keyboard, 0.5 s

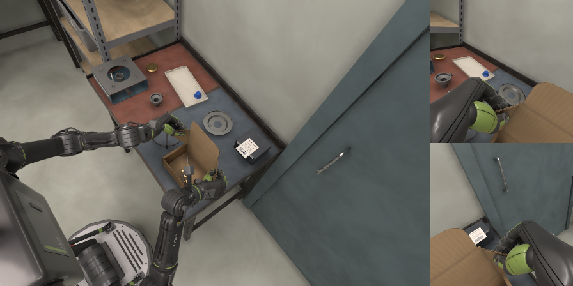R 112 827 340, 15 60 79, 98 -1 -18, 0, tips 15 39 124, 21 53 125, 4 54 125, -13 54 122, -28 50 109. L -18 830 504, 79 61 -3, -4 1 -100, 0, tips 15 -38 124, 21 -52 125, 4 -52 124, -13 -52 122, -28 -53 109. Base. Camera 997, 11 87 48, 99 -13 0

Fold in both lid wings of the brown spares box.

R> a34 f13 s1 i4 e12 l1 thumb 0 -1 0 index 0 -1 0 L> a9 f12 s33 q12 l4 thumb 0 -1 0 index 0 1 0 middle 0 1 0
